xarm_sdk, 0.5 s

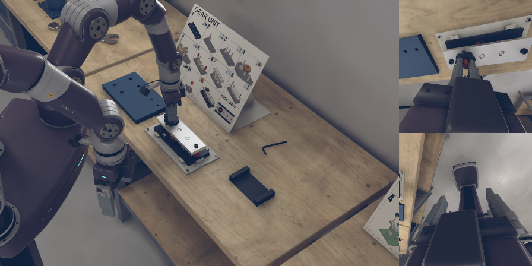R 285 -26 337, 0 0 -100, 0 -100 0, 94. L 241 526 97, 0 0 -100, 50 -87 0, 17. Base. Camera 659 -737 1256, -18 71 -68, 97 25 0
right.set_servo_cartesian([285.1, -25.9, 336.9, 179.9, 0.1, 0.0])
right.set_gripper_position(850)
left.set_servo_cartesian([240.6, 526.0, 96.9, -179.9, 0.2, 29.7])
left.set_gripper_position(152)
base.move(0.0, 0.0, 0.0)

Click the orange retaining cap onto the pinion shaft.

right.set_servo_cartesian([284.4, -26.6, 337.0, 179.9, 0.1, 0.0])
left.set_servo_cartesian([239.8, 525.1, 88.8, -179.9, 0.2, 29.7])
left.set_gripper_position(0)
base.move(0.0, -0.1, 0.0)
